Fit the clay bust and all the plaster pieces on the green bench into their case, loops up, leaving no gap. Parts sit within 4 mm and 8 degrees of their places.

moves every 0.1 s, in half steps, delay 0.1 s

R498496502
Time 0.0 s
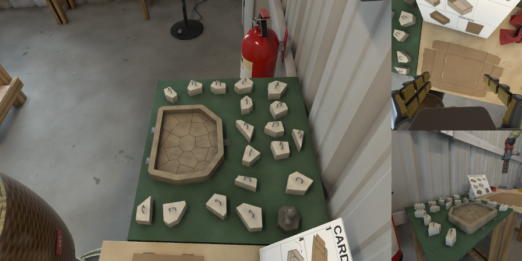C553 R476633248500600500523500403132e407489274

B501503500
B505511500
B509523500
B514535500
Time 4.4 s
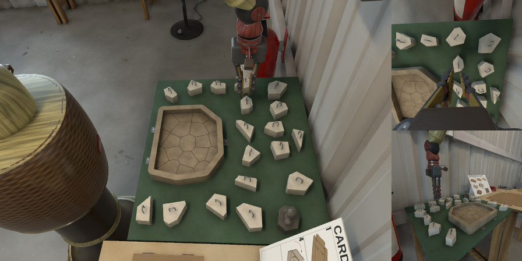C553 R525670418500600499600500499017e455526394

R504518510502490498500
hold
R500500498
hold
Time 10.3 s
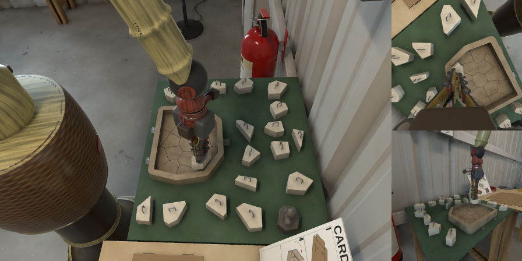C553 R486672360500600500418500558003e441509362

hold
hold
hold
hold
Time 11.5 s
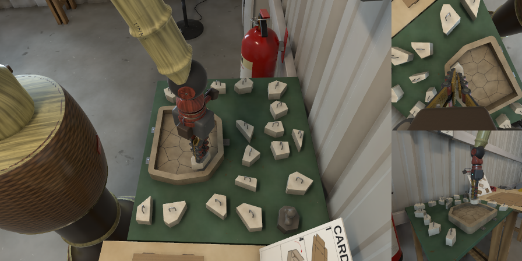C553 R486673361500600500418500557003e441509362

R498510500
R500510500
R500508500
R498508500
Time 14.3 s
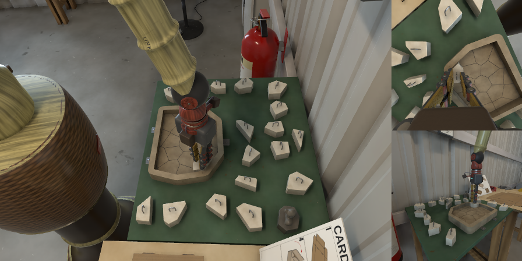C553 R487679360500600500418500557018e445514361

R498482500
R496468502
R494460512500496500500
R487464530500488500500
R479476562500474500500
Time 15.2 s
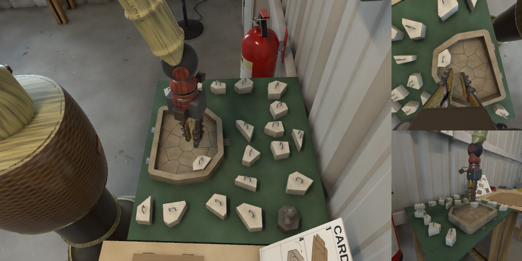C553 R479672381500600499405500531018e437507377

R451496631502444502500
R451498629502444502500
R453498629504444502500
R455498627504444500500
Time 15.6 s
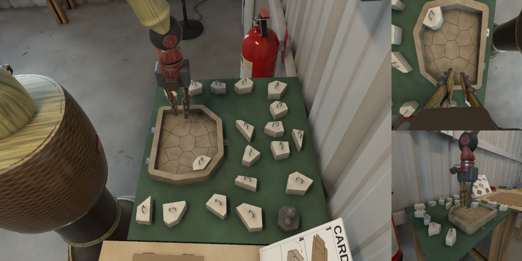C553 R470672407500600499400500492018e432507394

R458498621504444500500
R462502605502446502500
R468508585502450502500
R477514558502462502500
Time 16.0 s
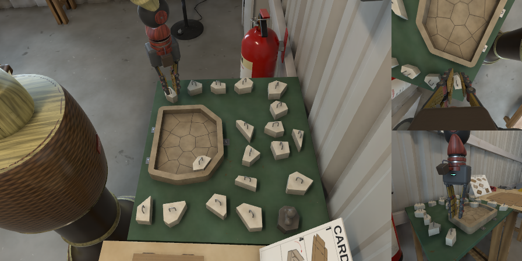C553 R462673431500600499410499456018e427509407

R487518534504474500500
R494514512504486500500
R498508502
hold
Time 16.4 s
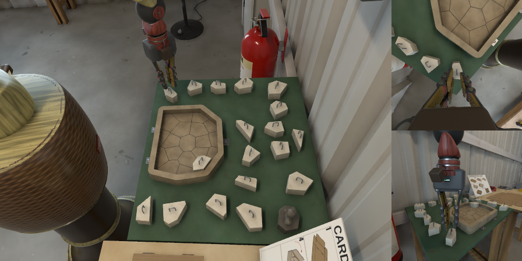C553 R459676437500600500419500441018e427511411

R498498498
hold
hold
hold
hold
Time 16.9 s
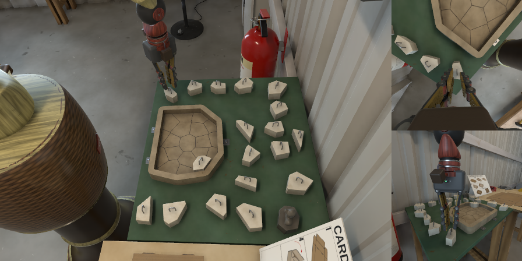C553 R459676437500600500419500441018e427511411

R500496496
R500496494
hold
hold
hold
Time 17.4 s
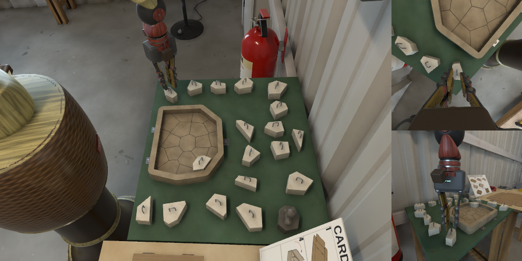C553 R460676437500600500419500442018e427511410

R498512498
R498526498500500500482
R496530496
R498522498
R498510496
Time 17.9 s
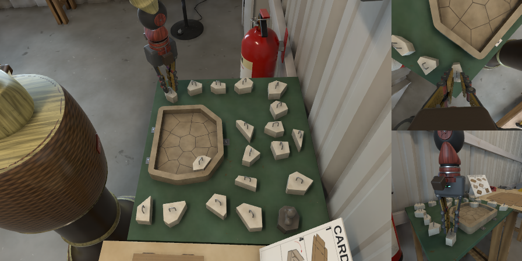C553 R460681437499600500419499442018e430516412

hold
hold
R498496498
hold
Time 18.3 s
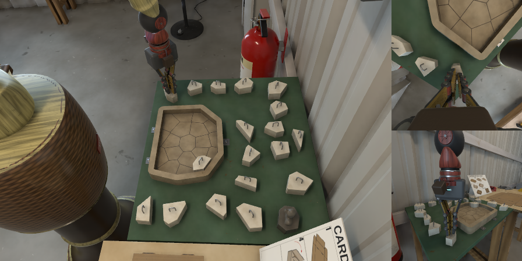C553 R460683437499600500419500442003e430516412

hold
hold
R500478494500496500500
R504458488500490500500
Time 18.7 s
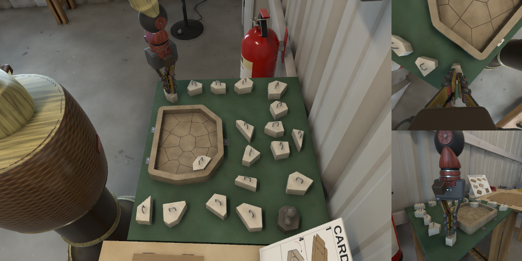C553 R460683437499600500419500442003e430516413

R517434464500472500500
R529426437500448500500
R544436411500424500500
R552460393498410500500
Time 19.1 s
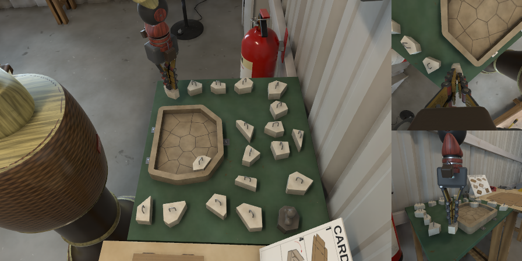C553 R463672431500600501432500427003e427508405

R558482385498402500500
R560492383498398500500
R560498383496398498500
R558498381496398498500
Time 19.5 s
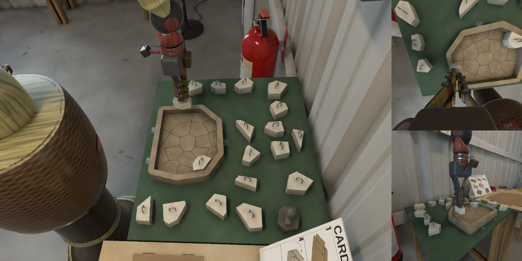C553 R475667409499600501491501400003e431505390

R554498383498396498500
R554496387498396498500
R550500397498400498500
R544506411498402498500
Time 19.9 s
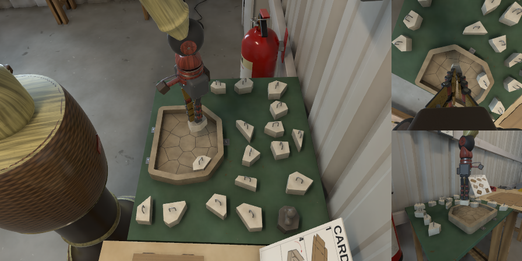C553 R488667384499600501566501425003e438506374

R531512435498418498500
R519516458498442498500
R508514480498466498500
R502508492
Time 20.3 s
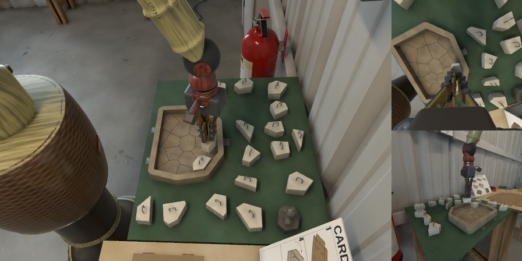C553 R494670372500600501594501466003e442510368

R498502500
R496500500
hold
hold
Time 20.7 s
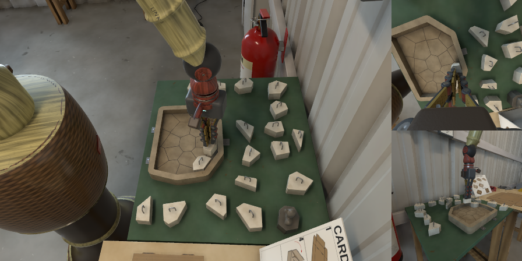C553 R494671372500600500595500469003e443510368

hold
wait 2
R498496502
hold
hold
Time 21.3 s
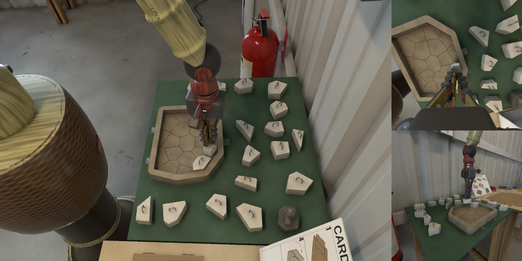C553 R494671372500600500595500469003e443510368

hold
R498502498
R498508498500498500500
R496518500
R498524500
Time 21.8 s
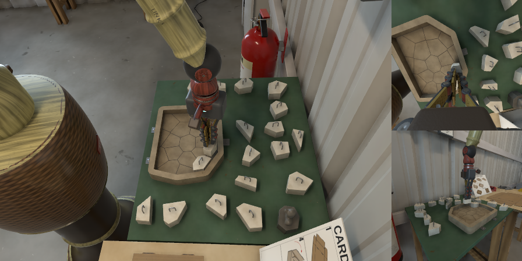C553 R494672372500600500595500470003e444512368

R498528498
R500526496
R500518494
R500510496500500500512
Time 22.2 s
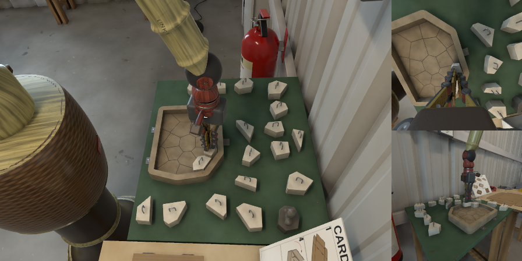C553 R494678372500600500595500470003e447515368

R498504498
hold
hold
hold
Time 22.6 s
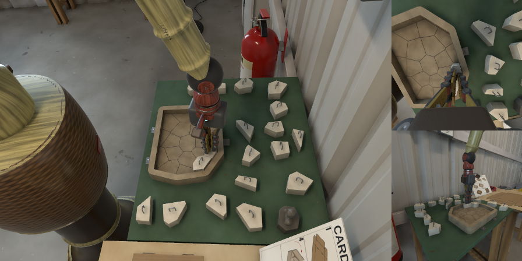C553 R495680371500600500595500470011e448517368

hold
hold
hold
R498482500
R498468498500502500500
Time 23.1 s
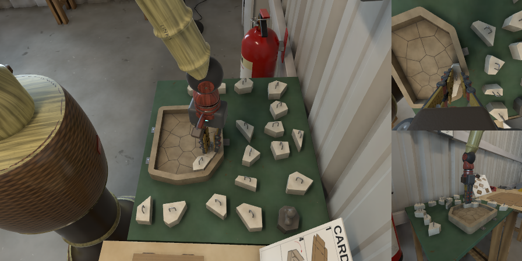C553 R495679371500600500595501470018e447516368

R504458494500510498500
R510462484500524500500
R527474469500552500500
R541490453500578500500
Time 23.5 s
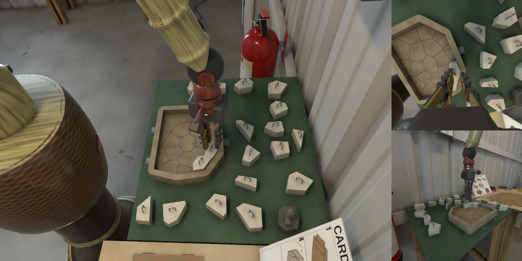C553 R497672368500600500589500453018e445512366

R553498439500598500500
R559498433500608500500
R557496431500612500500
R555496435500614500500
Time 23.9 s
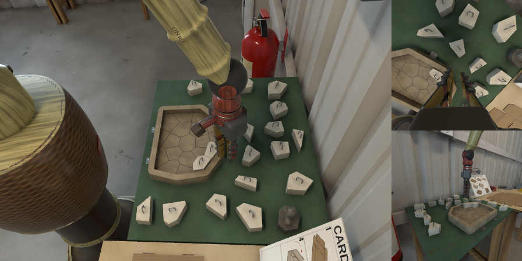C553 R509672356499600500535500406018e450517359

R547500445498610500500
R537508457498600500500
R525514470498578498500
R514518484498552498500
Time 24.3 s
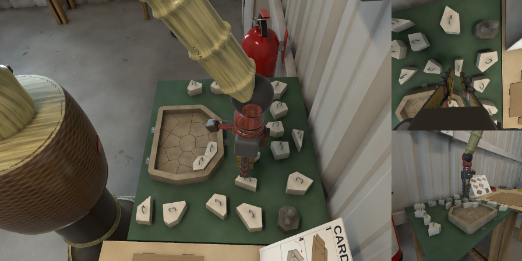C553 R518674346499600500467500405018e454522354

R502514494500526500500
R500506500
R498498502500502498500
hold
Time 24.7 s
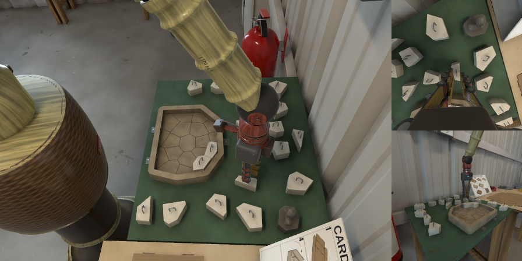C553 R519676345499600500457500410018e455524353

R496496502
hold
hold
hold
hold
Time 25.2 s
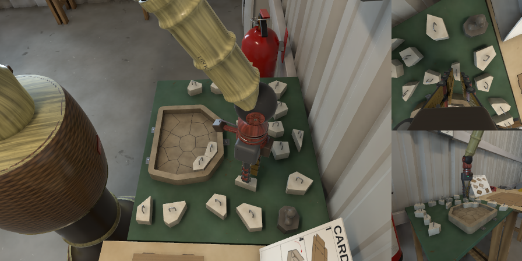C553 R519676345499600500456500410018e455524353

hold
hold
R496496502
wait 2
R498496502
hold
R498498502
R498512502
R498524502500498500482
R496528502
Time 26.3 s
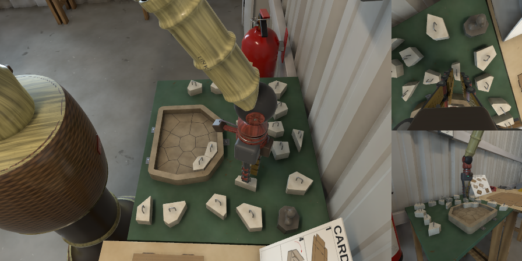C553 R519678346499600500456500410018e456526353

R498522500
hold
R498500502
R498494502
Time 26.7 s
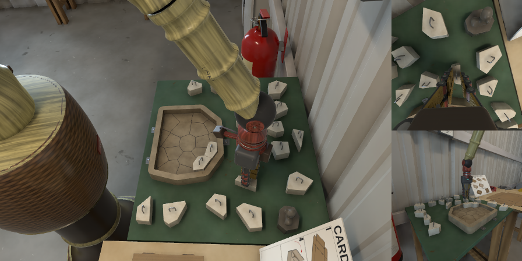C553 R519683346499600500457500410015e458528353

hold
hold
hold
hold
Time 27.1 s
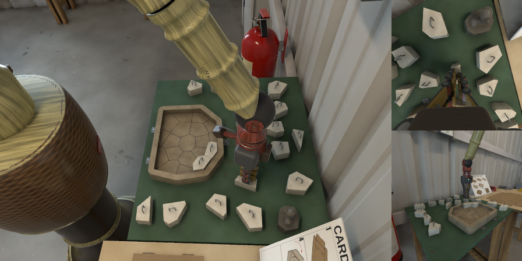C553 R519683346499600500457500410003e458528353

R490476516498482500500
R481452532498462500500
R469424557500432500500
R456416575500408500500
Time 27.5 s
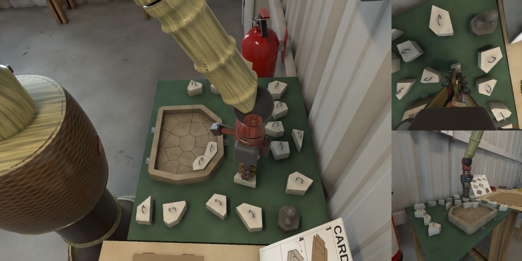C553 R517677349500600499473499404003e453521357

R450426589500390500500
R446450593500384502500
R446476593500382504500
R450492591500382502500
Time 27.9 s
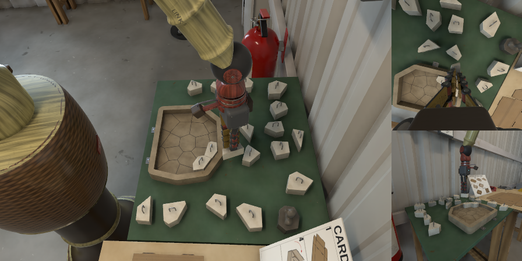C553 R507664367501600499547499412003e444510367

R452498583502382502500
R459498571502388502500
R467508551502406502500
R477518534502428500500
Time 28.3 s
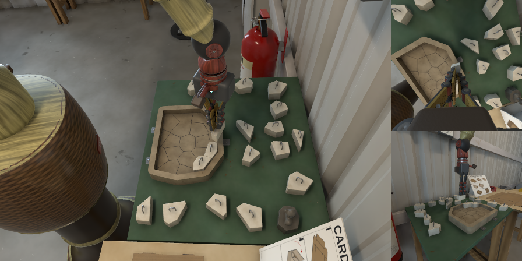C553 R499664382500600499593499464003e440508374

R488526516502458500500
R496526504502482500500
R498520498
R496512498
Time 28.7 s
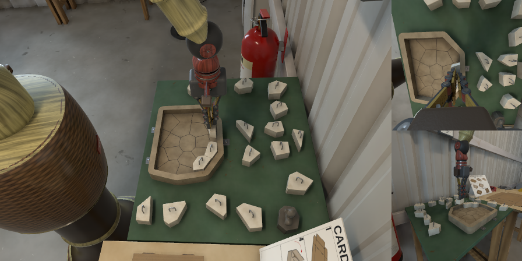C553 R496669386500600500600500498003e442510377

hold
hold
hold
hold
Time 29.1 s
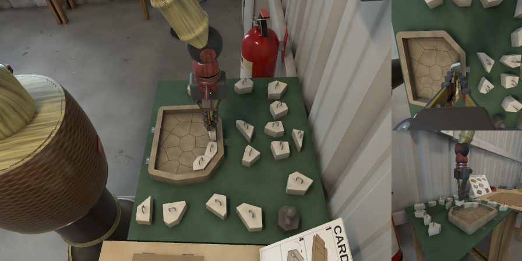C553 R496671386500600501600500498003e443512377

hold
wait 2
R500498496
R500498494
hold
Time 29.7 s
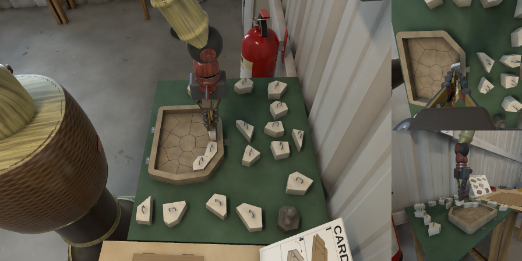C553 R496671386500600500600500498003e443512376

R498496498
hold
hold
R498502498
R498508498500498500500
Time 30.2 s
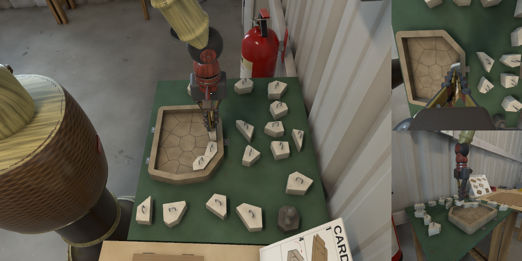C553 R496671386500600500600500498003e443512376

R498518498
R498524498
R498526496
R500524496500500498500
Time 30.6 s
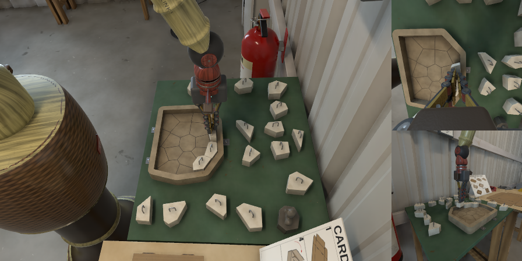C553 R496676386500600500600500499003e446516377

R502518496
R500512496500500500512
R498504498
hold
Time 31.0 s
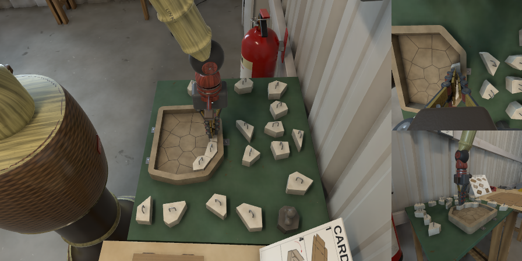C553 R497680385500600500600500499003e448518377

hold
hold
hold
hold
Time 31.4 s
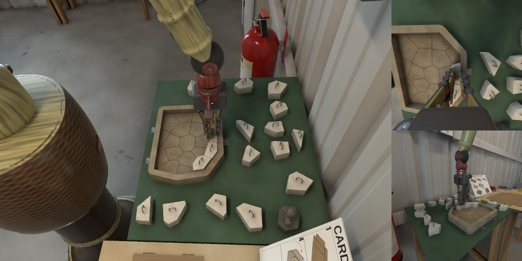C553 R496680386500600500600500499018e448518377

hold
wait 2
R498482498
R500466500
R502456512500492498500
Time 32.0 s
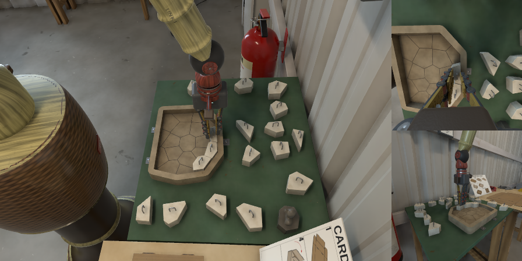C553 R497677386500600500600500499018e446516377

R501462532500482500500
R507474568500462500500
R514488602500444500500
R515498626500428500500
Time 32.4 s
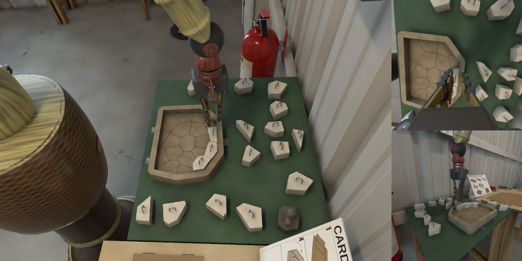C553 R498672398500600500597500523018e444514384

R517498638500422500500
R515498638502420500500
R513498632502420500500
R512500614502422500500
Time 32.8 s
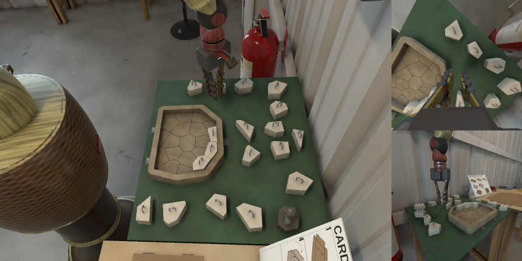C553 R501672423500600500575500566018e444517396

R510506594502428500500
R507514564504444500500
R505518538504462500500
R502514514502480498500
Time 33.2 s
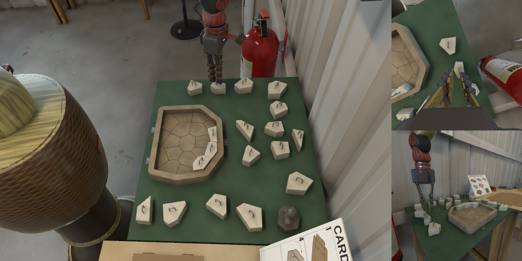C553 R503675441499600500537500593018e445525408

R500506502502492498500
hold
hold
hold
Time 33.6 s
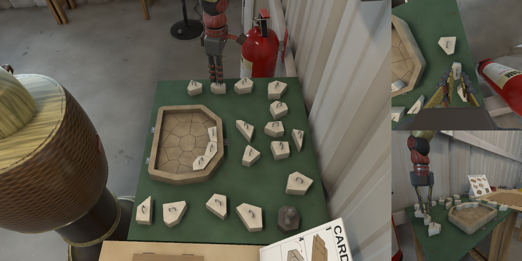C553 R503676442500600501533499594018e446525408

R498498498
hold
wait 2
R498510498
R498524498500500500482
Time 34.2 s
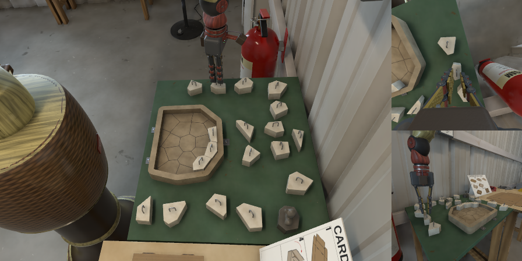C553 R503676442500600501533499594018e446525408

R496532498
R500522498
R500510498
hold
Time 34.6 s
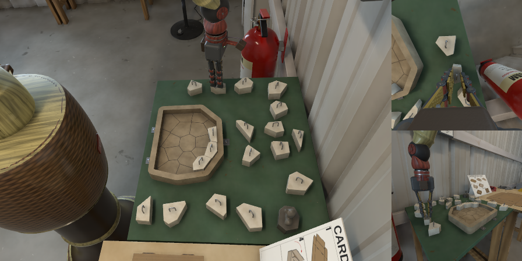C553 R503682442500600501533500594017e448530409

hold
hold
hold
hold
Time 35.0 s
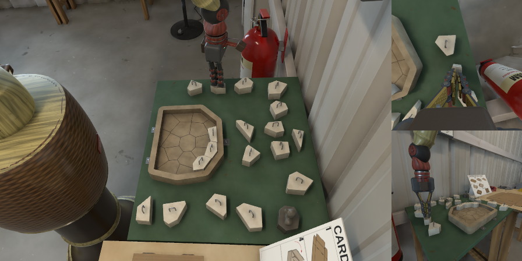C553 R503683442500600501533499594003e448530409

hold
R496478492500516500500
R494458484500534500500
R493434474500560500500
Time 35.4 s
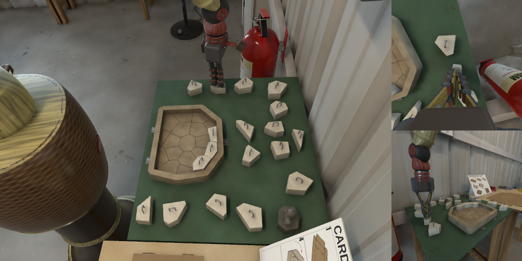C553 R503681441500600501540499592003e446527408

R491426464500582500500
R491436458500598500500
R491458456500606502500
R489482456500608502500
